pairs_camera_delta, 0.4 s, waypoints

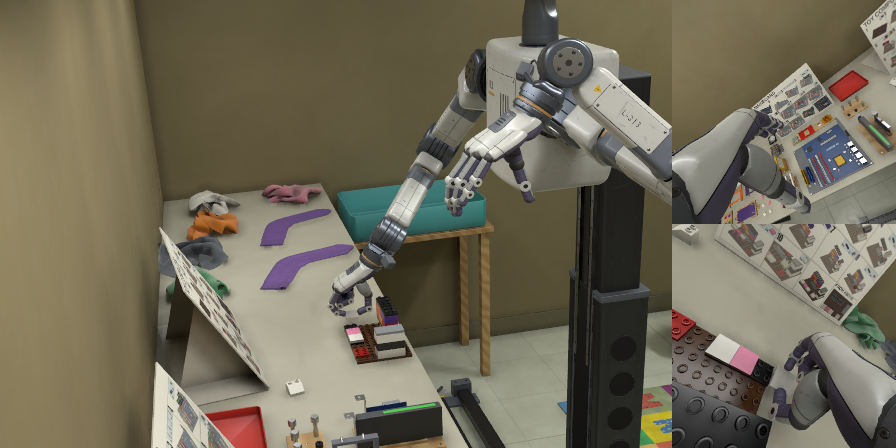R 37 225 2082, 7 94 34, -99 10 -7, 16, tips 17 25 107, 17 67 108, 7 45 63, -10 42 56, -22 42 51. L 231 -36 1269, 7 94 34, 98 -12 14, 96, tips 15 12 123, 21 -106 124, 4 -106 125, -13 -107 122, -28 -104 102. Base. Camera 948, -7 -94 -34

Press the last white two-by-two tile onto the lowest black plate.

R: position x=-3 y=+16 z=-19 rotation rx=-0.1 ry=-3.2 rz=-1.3 grip=-15 thumb thumb_x=+0 thumb_y=+10 thumb_z=-4 index index_x=+2 index_y=-11 index_z=-5 middle middle_x=+0 middle_y=+0 middle_z=+0 ring ring_x=+0 ring_y=+0 ring_z=+0 little little_x=+0 little_y=+0 little_z=+0 | L: position x=+0 y=+0 z=+0 | base forward=+0 left=+0 turn_left=+0.0
